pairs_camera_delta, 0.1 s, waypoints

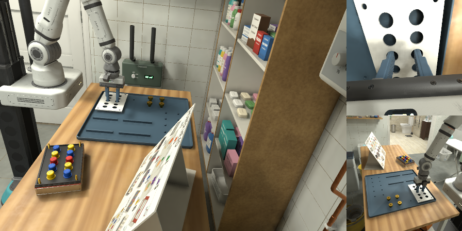R -299 -80 1251, -10 86 50, -99 -9 -5, 36. Base. Camera 614, 10 -86 -50

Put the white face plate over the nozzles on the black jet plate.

position x=+0 y=-1 z=+0 rotation rx=+0.0 ry=+0.4 rz=+0.2 grip=-16 | base forward=+0 left=+0 turn_left=+0.0
